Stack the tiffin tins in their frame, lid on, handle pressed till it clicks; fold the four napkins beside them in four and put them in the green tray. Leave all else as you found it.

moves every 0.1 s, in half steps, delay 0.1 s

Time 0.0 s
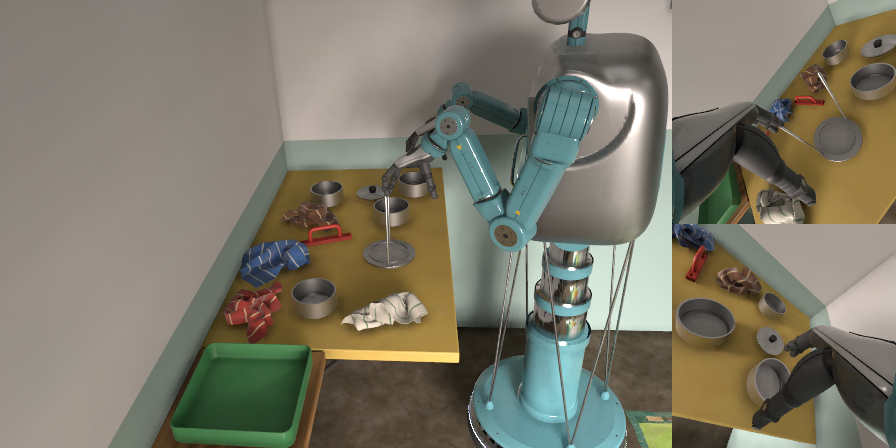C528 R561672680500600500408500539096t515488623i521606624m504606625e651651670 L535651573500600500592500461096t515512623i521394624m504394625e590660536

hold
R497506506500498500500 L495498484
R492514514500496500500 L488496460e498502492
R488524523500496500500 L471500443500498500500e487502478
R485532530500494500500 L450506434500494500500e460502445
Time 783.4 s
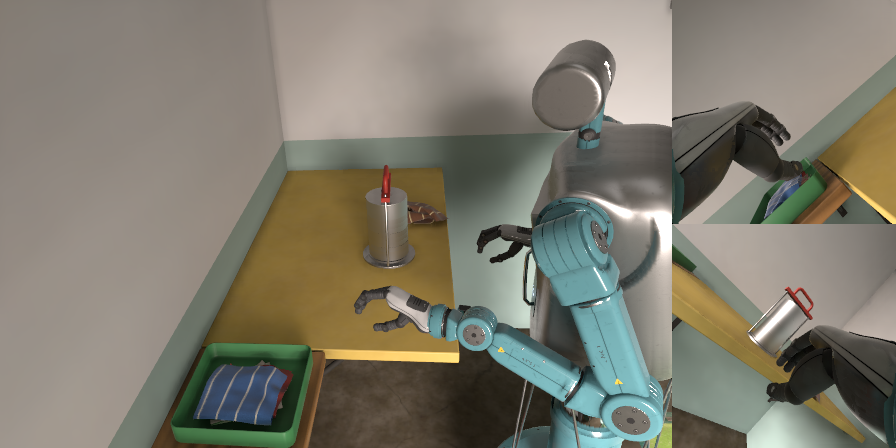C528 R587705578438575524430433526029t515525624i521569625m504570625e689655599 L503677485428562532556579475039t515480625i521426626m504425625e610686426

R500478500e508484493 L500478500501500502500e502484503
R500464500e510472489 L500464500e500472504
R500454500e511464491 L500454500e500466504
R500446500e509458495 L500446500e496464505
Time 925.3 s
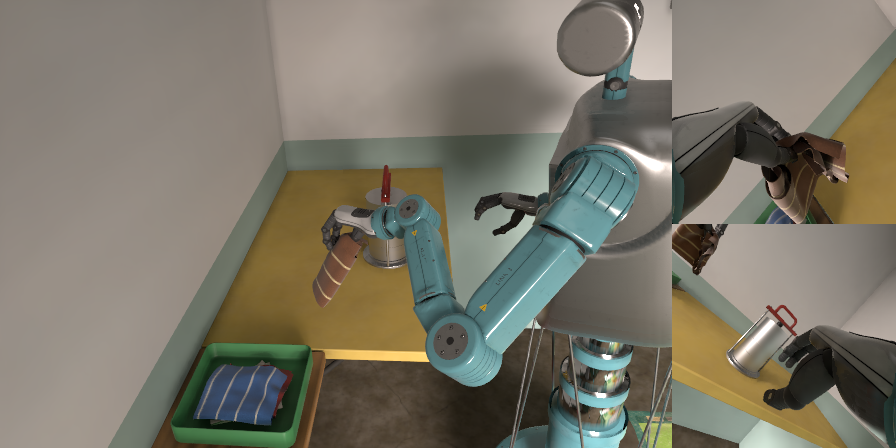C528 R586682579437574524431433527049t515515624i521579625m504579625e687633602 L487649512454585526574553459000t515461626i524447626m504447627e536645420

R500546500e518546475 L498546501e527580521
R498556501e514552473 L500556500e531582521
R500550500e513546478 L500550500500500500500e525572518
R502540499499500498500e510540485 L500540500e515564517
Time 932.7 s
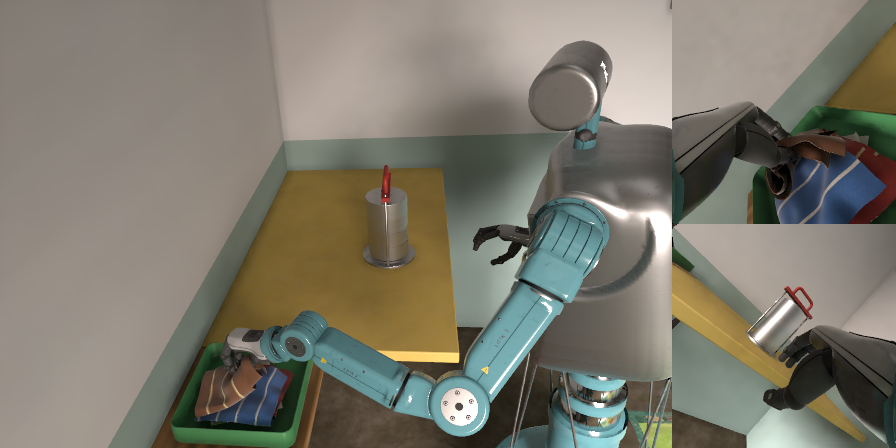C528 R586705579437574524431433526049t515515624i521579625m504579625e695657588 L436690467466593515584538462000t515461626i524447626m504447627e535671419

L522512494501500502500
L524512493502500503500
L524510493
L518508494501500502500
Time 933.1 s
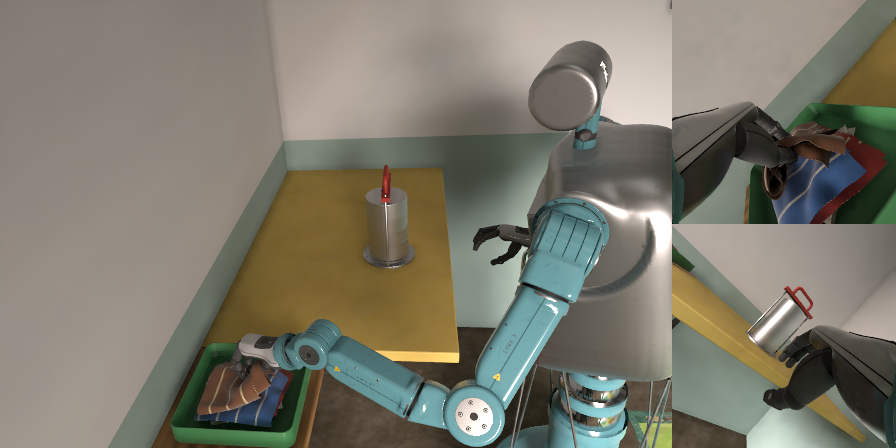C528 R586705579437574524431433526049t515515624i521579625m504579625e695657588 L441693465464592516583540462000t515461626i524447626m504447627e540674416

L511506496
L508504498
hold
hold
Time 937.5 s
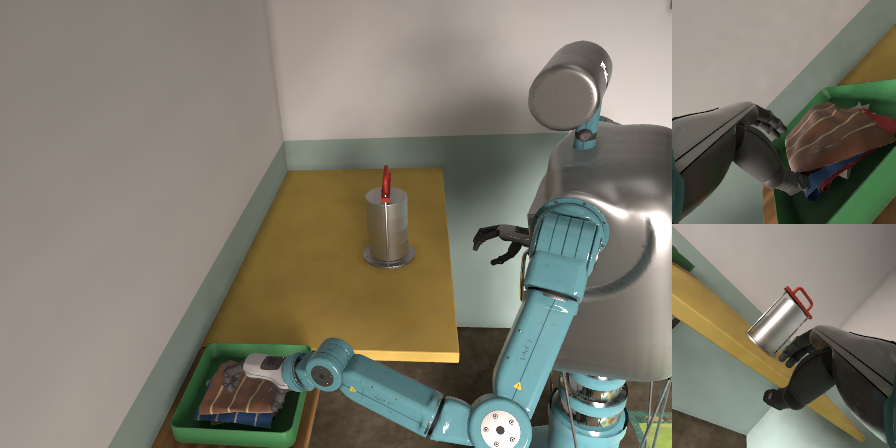C528 R586705579437574524431433526049t515515624i521579625m504579625e695657588 L444692450462591515585541468074t515498624i521409625m504409625e548673406

L513466490t500498500i500502500
L509460495t500495500i500503500
L504454500t500499500m500502500
L500446507t500496500i500502500
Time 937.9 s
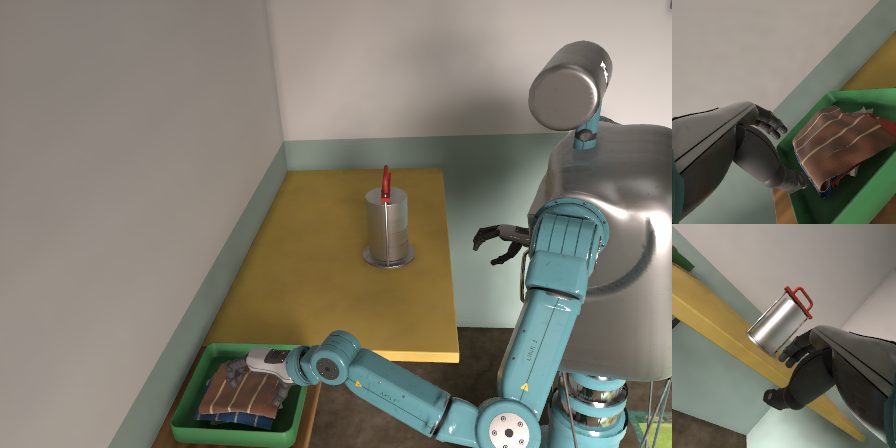C528 R586705579437574524431433526049t515515624i521579625m504579625e695657588 L447685448462591515585541468069t515495624i521411625m504410625e549670403

L497444515t499500500m500502500
L491446524t500501500
L487450529t500501500
L486460527
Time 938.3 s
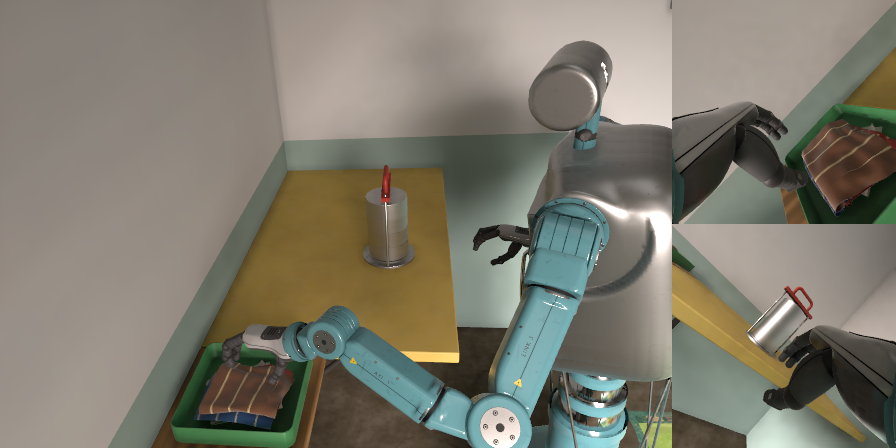C528 R586705579437574524431433526049t515515624i521579625m504579625e695657588 L446673451462591514585541468066t515493624i521413625m504412625e543666403

L489472521
L493486511
L498496504
hold
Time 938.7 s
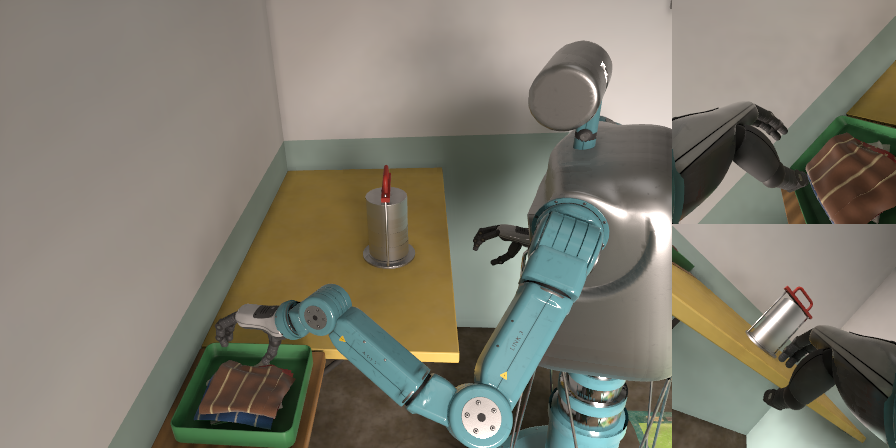C528 R586705579437574524431433526049t515515624i521579625m504579625e695657588 L444667456462591515585541468066t515494624i521413625m504412625e538664406

hold
Rt501497500i500503500m500502500 L520502507500500504500t500502500i500499500m500499500
L541502515503500510500t500503500i500497500m500498500
Rt500492500i500508500m500507500 L563502523505502516500t500504500i500496500m500496500
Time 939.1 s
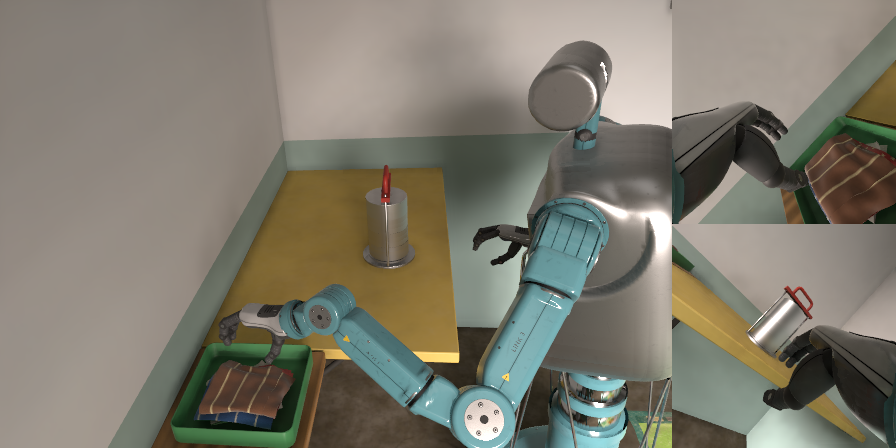C528 R586705579437574524431433526051t515514624i521580625m504580625e695657588 L447667457460590515584543468067t515494624i521412625m504412625e539665405

Rt500498500i500502500m500502500 L575504528507502519500t500502500i500498500m500498500
Rt500494500i500506500m500506500 L581506527508502521500t500505500i500496500m500495500
Rt500498500i500501500m500502500 L581506527509502520500t500503500i500498500m500498500
Rt500493500i500507500m500507500 L579510528508502518500t500507500i500494500m500493500
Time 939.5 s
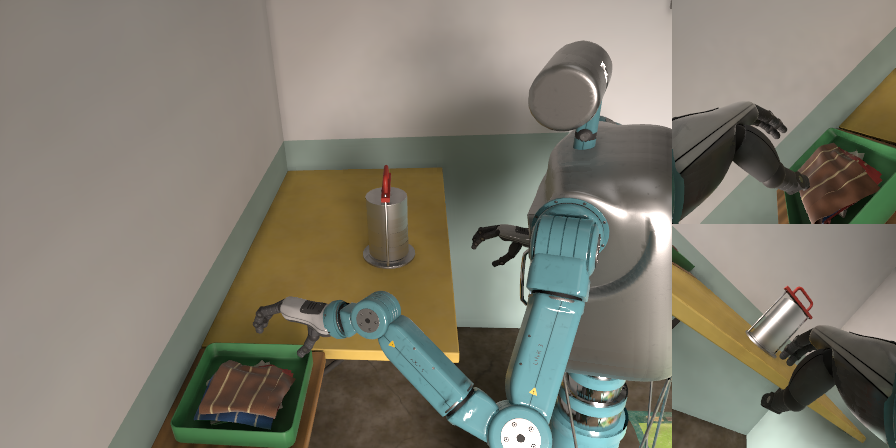C528 R586705579437574524431433526062t515509624i521586625m504585625e695657588 L462668462447583520577556470075t515498624i521408625m504408625e554675405

Rt500498500i500501500m500502500 L577514529507504519500t500502500i500498500m500498500
Rt500493500i500506500m500506500 L576520527507504519500t500507500i500493500m500493500
Rt500498500i500502500m500502500 L576526527508502518500t500502500i500497500m500497500
Rt500492500i500507500m500507500 L575532525509502520500t500507499i500495500m500492500
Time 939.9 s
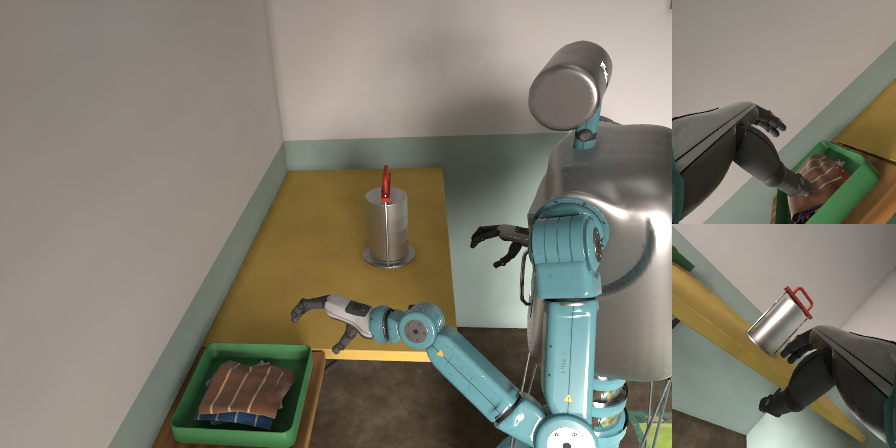C528 R586705579437574524431433526072t515503624i521591626m504591625e695657588 L479671468437573526567569472087t515505625i521402626m504402625e574683409

Rt500498500i500502500m500502500 L571532526507504519500t500502500m500497500
Rt500493500i500507500m500507500 L558528519506504515500t500506499i500494499m500493500
Rt500490499i500507500m500510500 L541522515504502511500i500495499
Rt500489499i500508500m500512500 L521512508t501503499
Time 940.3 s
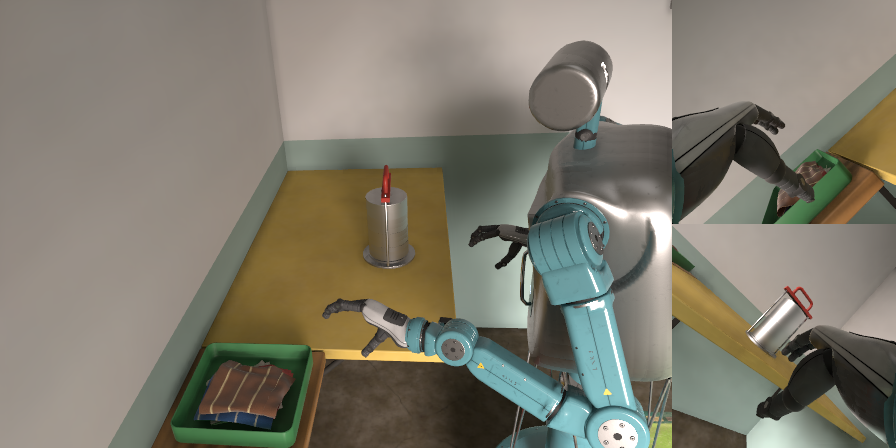C528 R586705579437574524431433526084t515497624i521597626m504596626e695657588 L492676473428563531557578475096t515510624i521396625m504396625e598686416

Ri500507499
hold
hold
hold
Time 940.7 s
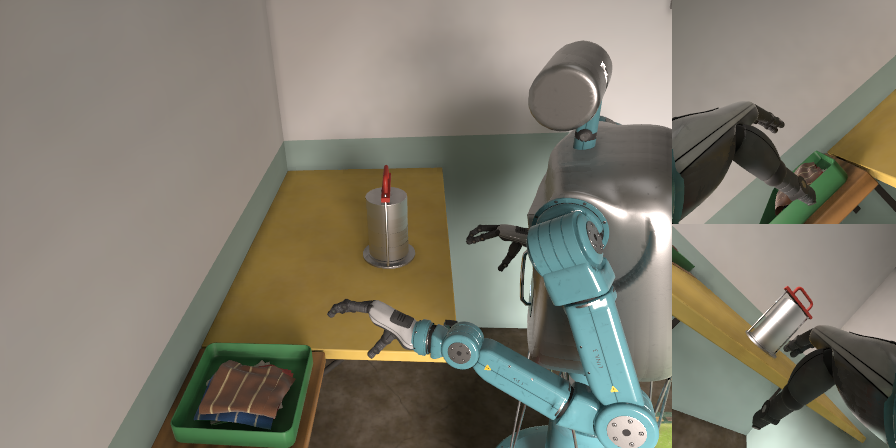C528 R586705579437574524431433526096t515488623i521605624m504606626e695657588 L494677474427561531556579475096t515512623i521396625m504394625e603685418

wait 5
L500502500
hold
hold
hold
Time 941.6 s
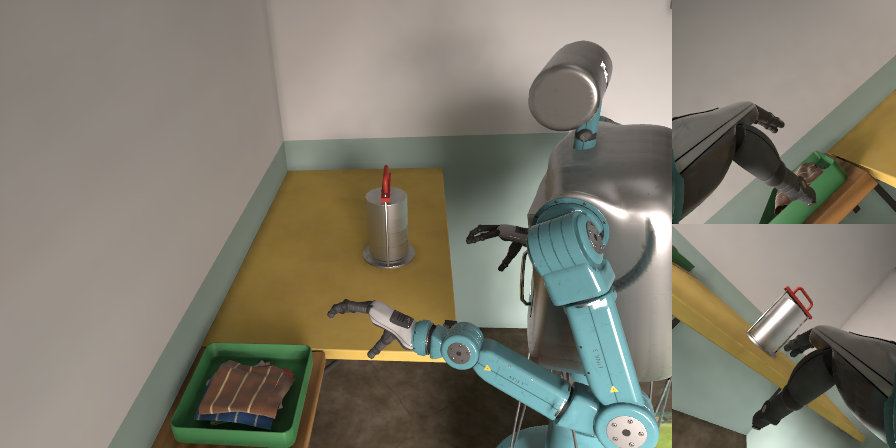C528 R586705579437574524431433526096t515488623i521606624m504606626e695657588 L494677474428561531556579475096t515512623i521396625m504393625e602685417

hold
hold
hold
hold
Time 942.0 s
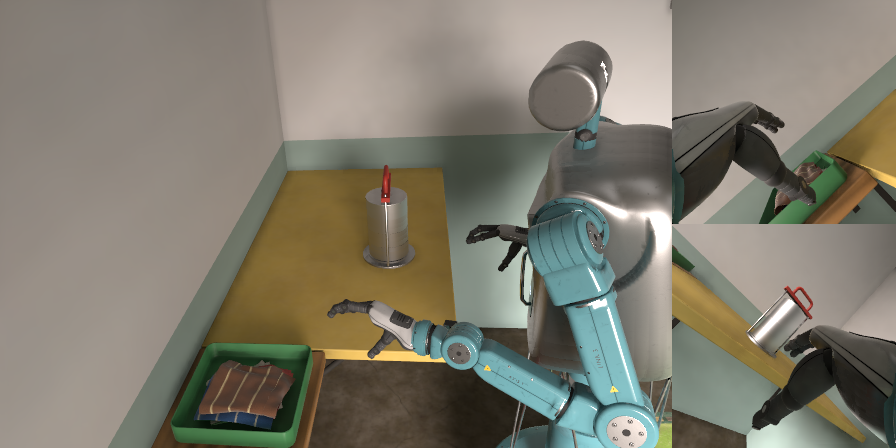C528 R586705579437574524431433526096t515488623i521606624m504606626e695657588 L494677474428562531556579475096t515512623i521396625m504393625e603685417

hold
hold
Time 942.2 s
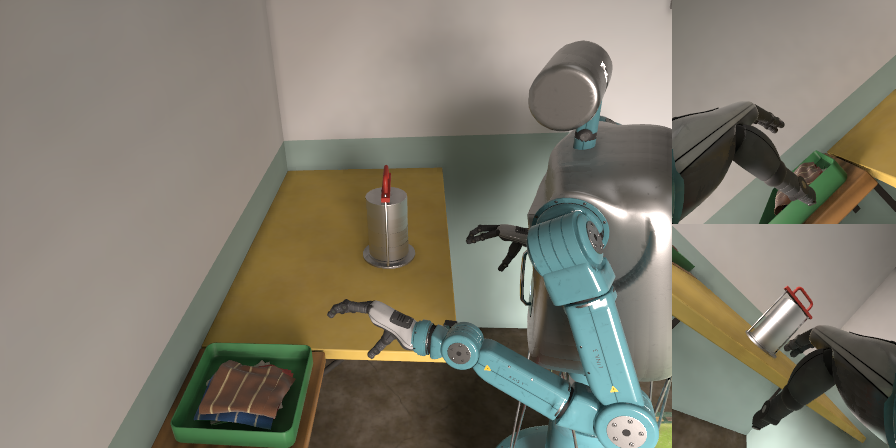C528 R586705579437574524431433526096t515488623i521606624m504606626e695657588 L494677474428562531556579475096t515512623i521396625m504393625e603685417

hold
hold
hold
hold
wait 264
done
